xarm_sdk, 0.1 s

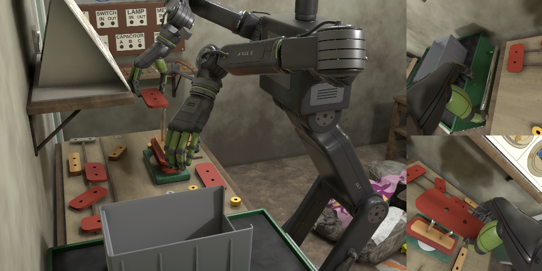R 481 -47 238, 0 4 -100, 100 5 0, 49, tips 17 17 124, 20 81 125, 4 81 125, -12 78 122, -28 87 109. L 472 291 185, -1 0 -100, -76 -65 1, 78, tips 15 0 124, 21 -93 125, 4 -93 125, -12 -94 121, -27 -94 107. Base. Camera 701 1181 630, -27 -88 -40, -95 30 -1
right.set_servo_cartesian([481.2, -47.5, 238.1, 179.9, -2.5, 92.8])
right.set_gripper_position(437)
right.move_thumb(16.5, 16.7, 124.2)
right.move_index(20.4, 81.1, 125.4)
right.move_middle(4.2, 80.9, 125.0)
right.move_ring(-12.4, 78.2, 121.6)
right.move_little(-27.9, 86.8, 109.1)
left.set_servo_cartesian([472.3, 290.6, 184.9, 179.6, 0.1, -49.8])
left.set_gripper_position(691)
left.move_thumb(15.3, -0.2, 124.0)
left.move_index(20.7, -93.5, 125.3)
left.move_middle(4.2, -93.2, 125.2)
left.move_ring(-12.4, -93.7, 121.3)
left.move_little(-27.2, -94.4, 107.3)
base.move(0.0, 0.0, 0.0)

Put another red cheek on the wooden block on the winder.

right.set_servo_cartesian([467.4, -42.4, 236.1, 180.0, -2.0, 92.8])
right.set_gripper_position(307)
right.move_thumb(19.3, 60.8, 107.9)
right.move_index(20.1, 54.7, 119.5)
right.move_middle(4.8, 67.0, 121.2)
right.move_ring(-12.5, 72.4, 121.1)
left.set_servo_cartesian([471.6, 290.7, 184.6, 179.6, 0.1, -49.8])
left.set_gripper_position(696)
left.move_thumb(15.5, 0.3, 123.8)
left.move_index(20.5, -93.5, 125.4)
left.move_middle(3.8, -92.9, 125.1)
left.move_little(-27.0, -94.7, 107.2)
base.move(0.1, 0.0, 0.0)
